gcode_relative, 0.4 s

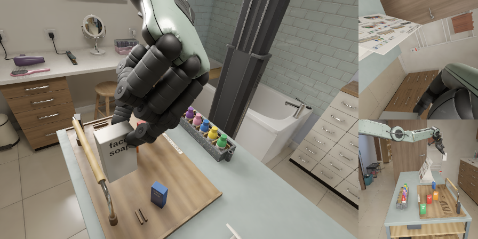R 889 397 386, 59 -4 -81, 7 100 0, 7, tips 20 38 148, 21 75 150, 8 54 76, -14 51 67. Base. Camera 966 550 527, -57 -55 -61, -75 65 12

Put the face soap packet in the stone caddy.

G91 G1 X-17.5 Y-1.6 Z-3.8 A0.0 B-0.2 C-1.4 S0.0
